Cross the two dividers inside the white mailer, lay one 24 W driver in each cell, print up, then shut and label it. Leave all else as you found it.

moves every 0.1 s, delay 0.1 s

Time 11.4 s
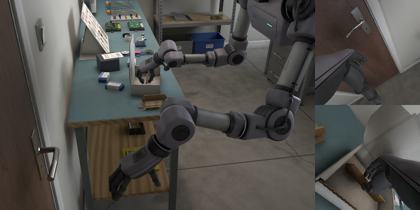C530 R485678623496595532400497497018t515530624i522564625m505563625r489540566l473537559e592638612 L483654410500600500599500515096t515512623i526395624m505394625r484394622l460398603e580624441

R500467497499499500500
R503467483498495500500
R506471466497490500500
R507477453496487501500
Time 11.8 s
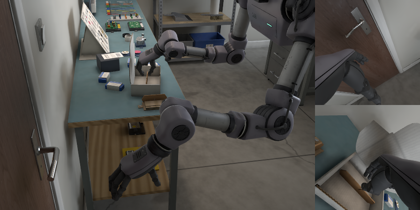C530 R486665617493595529401496490018t515530624i522564625m505563625r489540566l473537560e592638611 L482654410500600500599500515096t515512623i526395624m505394625r484394622l460398603e580624442

R505479448496486501500
R501478449496486500500
R497477450495487499500
R491477449494486498500
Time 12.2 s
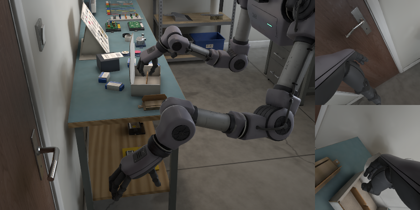C530 R487656596488597522404494471018t515530624i522564625m505563625r489540566l473537560e589640592 L483654410500600500599500515096t515512623i526395624m505394625r484394622l460398603e580624442

R485480450494485497500
R477485453494485495500
R470492455493485494500
R465500458493485493500
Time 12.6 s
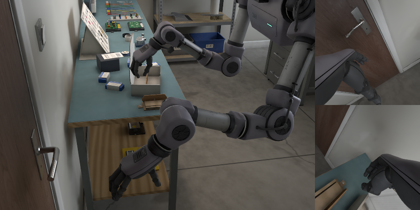C530 R477650576490599511412496452018t515530624i522564625m505563625r489540566l473537560e574637579 L483654410500600500599500515096t515512623i526395624m505394625r484394622l460398603e580624442

R463507463493486493500
R466508470494488493500
R472506478495491494500
R485503488
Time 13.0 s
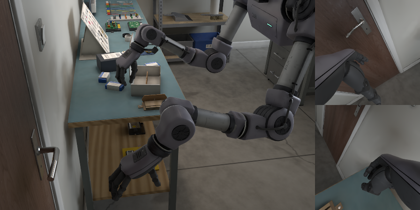C530 R464652562499600502422500438018t515530624i522564625m505563625r489540566l473537560e557631577 L482654410500600500599500515096t515512623i526395624m505394625r484394622l460398603e580624442

R495502496498499499500
R500501500499500500500
R500501501
hold
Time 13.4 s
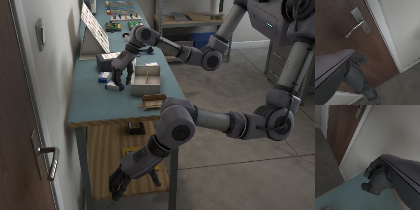C530 R463652561500600500423500437018t515530624i522564625m505563625r489540566l473537560e555630577 L483654410500600500599500515096t515512623i526395624m505394625r484394622l460398603e580624442

B498497503
B495492508
R501500501 B491486514
B487480520
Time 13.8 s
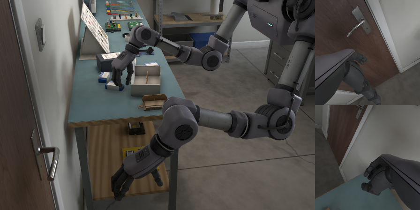C530 R463653561500600500424500435018t515530624i522564625m505563625r489540566l473537560e556630579 L486654410500600500599500517096t515512623i526395624m505394625r484394622l460398603e583624444

B483474526
B480469532
B477464537
B475459541
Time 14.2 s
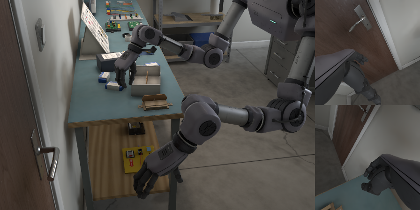C530 R468653562500600500430500429018t515530624i522564625m505563625r489540566l473537560e559630587 L504654413500600500597500526096t515512623i526395624m505394625r484394622l460398603e597624455

B472454546
B469450551
B467446554
B465443557
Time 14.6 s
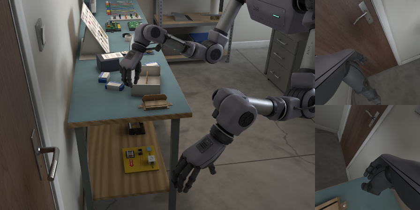C530 R475653563500600500440500420018t515530624i522564625m505563625r489540566l473537560e561630601 L531654421500600500592500539096t515512623i526395624m505394625r484394622l460398603e617624475

B464440560
B463437563
B462435565
B461433567
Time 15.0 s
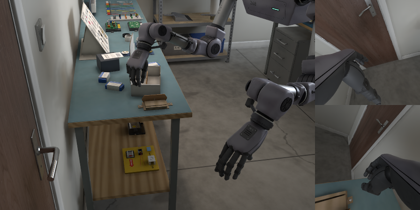C530 R482653566500600500456500410018t515530624i522564625m505563625r489540566l473537560e560630619 L563654436500600500584500555096t515512623i526395624m505394625r484394622l460398603e638624505

B461434566
B460433566
B461434565
B462435565
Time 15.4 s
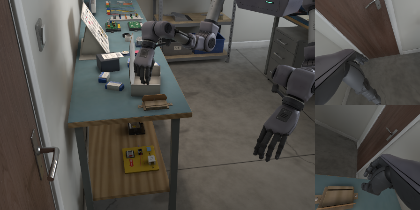C530 R490653571500600500473500404018t515530624i522564625m505563625r489540566l473537560e557630637 L594654458500600500572500569096t515512623i526395624m505394625r484394622l460398603e655624540

B462436565
B463439562
B464441559
B467445556
